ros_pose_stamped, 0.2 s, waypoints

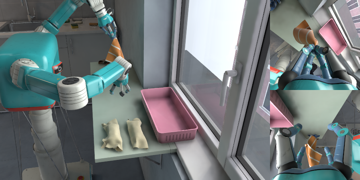R 448 -162 200, 0 66 -75, -70 54 47, 89, tips 0 -51 123, 51 0 123, 0 51 123, -51 0 123. L 451 64 393, 41 0 -91, 91 8 41, 0, tips 0 6 124, 8 0 127, 0 -7 128, -5 0 124. Base. Camera 335 -1285 768, 15 87 -47, 98 -18 -1
right_pose: {position: {x: 0.4479, y: -0.1616, z: 0.1997}, orientation: {x: -0.357, y: 0.866, z: 0.324, w: 0.133}}
right_gripper: {position: 0.0895}
right_thumb: {thumb_x: 0.0000, thumb_y: -0.0514, thumb_z: 0.1230}
right_index: {index_x: 0.0513, index_y: 0.0000, index_z: 0.1234}
right_middle: {middle_x: 0.0000, middle_y: 0.0514, middle_z: 0.1231}
right_ring: {ring_x: -0.0512, ring_y: 0.0000, ring_z: 0.1231}
left_pose: {position: {x: 0.4506, y: 0.0644, z: 0.3932}, orientation: {x: 0.662, y: 0.720, z: 0.141, w: 0.153}}
left_gripper: {position: 0.0000}
left_thumb: {thumb_x: 0.0000, thumb_y: 0.0058, thumb_z: 0.1245}
left_index: {index_x: 0.0079, index_y: 0.0000, index_z: 0.1269}
left_middle: {middle_x: 0.0000, middle_y: -0.0069, middle_z: 0.1280}
left_ring: {ring_x: -0.0045, ring_y: 0.0000, ring_z: 0.1238}
base: {forward: 0.0000, left: 0.0000, turn_left: 0.000}

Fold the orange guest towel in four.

right_pose: {position: {x: 0.4477, y: -0.1833, z: 0.1949}, orientation: {x: -0.360, y: 0.877, z: 0.294, w: 0.118}}
right_gripper: {position: 0.0899}
right_thumb: {thumb_x: 0.0000, thumb_y: -0.0517, thumb_z: 0.1230}
right_index: {index_x: 0.0517, index_y: 0.0000, index_z: 0.1234}
right_middle: {middle_x: 0.0000, middle_y: 0.0518, middle_z: 0.1231}
right_ring: {ring_x: -0.0516, ring_y: 0.0000, ring_z: 0.1231}
left_pose: {position: {x: 0.4501, y: 0.0052, z: 0.3496}, orientation: {x: 0.662, y: 0.720, z: 0.141, w: 0.154}}
left_thumb: {thumb_x: 0.0000, thumb_y: -0.0199, thumb_z: 0.1058}
left_index: {index_x: -0.0307, index_y: 0.0000, index_z: 0.0958}
left_middle: {middle_x: 0.0000, middle_y: 0.0341, middle_z: 0.0958}
left_ring: {ring_x: 0.0275, ring_y: 0.0000, ring_z: 0.0953}
base: {forward: -0.0001, left: 0.0000, turn_left: 0.000}
